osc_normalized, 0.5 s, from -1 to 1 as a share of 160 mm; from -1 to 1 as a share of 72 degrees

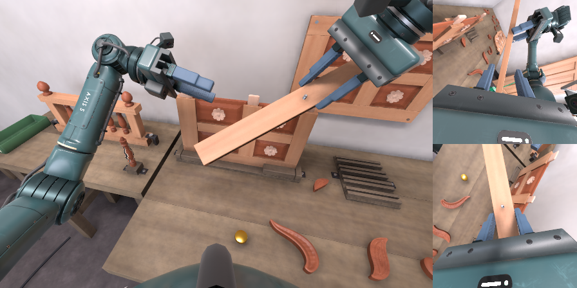R 428 -178 343, 27 42 -87, 76 46 46, 42. L 457 17 329, -32 -92 -22, -64 4 77, 44. Base. Head 0 42. Camera 113 0 500, 74 0 -67, 0 -100 0

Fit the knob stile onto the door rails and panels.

[0.179, 0.390, 0.027, -0.006, -0.044, 0.080, 0.42, 0.000, 0.000, 0.000, 0.000, 0.000, 0.000, 0.20, 0.000, 0.000, 0.000, 0.000, 0.000]
